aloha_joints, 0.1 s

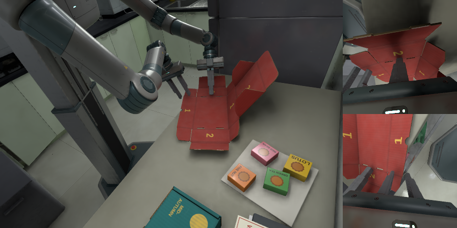R joints 35 6 -91 100 14 -95 6, 407 82 25, 35 -3 -94, -93 8 -35, 39. L joints 31 30 -55 80 80 -59 -71, 543 86 19, -3 -64 -77, 100 -8 3, 0. Torso joints 915. Base. Camera 524 -706 585, -19 74 -65, 98 10 -18
[0.533, 0.530, -0.963, 1.390, 1.395, -1.026, -1.237, 0.00, 0.606, 0.098, -1.583, 1.739, 0.248, -1.667, 0.110, 0.30, 0.915, 0.000, 0.000, 0.000]

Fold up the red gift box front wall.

[0.529, 0.515, -0.982, 1.355, 1.377, -1.032, -1.238, 0.00, 0.628, 0.099, -1.572, 1.732, 0.252, -1.662, 0.096, 0.30, 0.914, 0.000, 0.000, 0.000]
